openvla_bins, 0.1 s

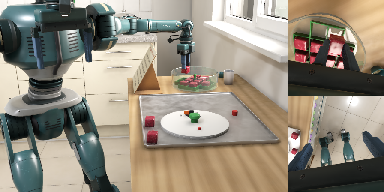R -189 -86 803, 2 95 31, -83 19 -52, 110. L 217 -156 1740, 2 95 31, 57 -27 78, 29. Base. Camera 492, -2 -95 -31

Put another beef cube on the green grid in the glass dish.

128 128 128 128 128 128 255 128 139 132 128 128 128 66 128 128 128
